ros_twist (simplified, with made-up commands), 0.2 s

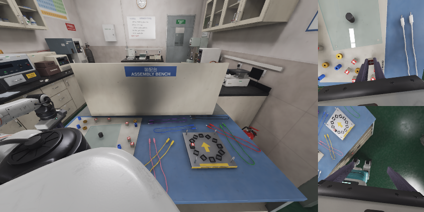R 335 -163 525, 0 0 -100, 0 -100 0, 128. L -73 750 76, 0 1 -100, -49 -87 -1, 19. Base. Head 54 32. Camera 123 72 574, 50 68 -53, 81 -59 0

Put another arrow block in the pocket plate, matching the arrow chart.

right_twist: {linear: {x: 0.000, y: 0.000, z: 0.000}, angular: {x: 0.00, y: 0.00, z: 0.00}}
right_gripper: {position: 0.128}
left_twist: {linear: {x: 0.175, y: -0.123, z: 0.059}, angular: {x: 0.00, y: 0.00, z: 0.00}}
left_gripper: {position: 0.000}
cmd_vel: {linear: {x: 0.000, y: 0.000}, angular: {z: 0.00}}
head: {pan: 0.00, tilt: 0.00}
